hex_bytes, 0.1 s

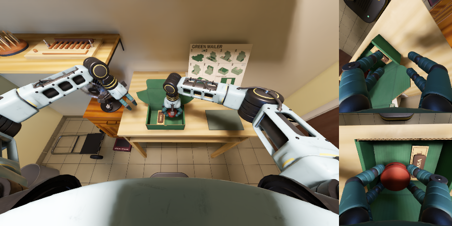R 16 557 353, 0 100 0, -100 0 1, 38, tips 19 -27 131, 19 28 131, -19 27 131, -19 -27 131. L -212 478 359, 25 97 2, -68 16 71, 44, tips 19 30 131, 19 -30 131, -19 -30 131, -19 31 131. Base. Head 0 58. Camera 1524, 0 85 53, 100 0 0

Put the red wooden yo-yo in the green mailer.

7E58058B3800800800CA88008008008008008008008008008008008007737FF73982F7CC942999800800800800800800800800800800800800800800800800800
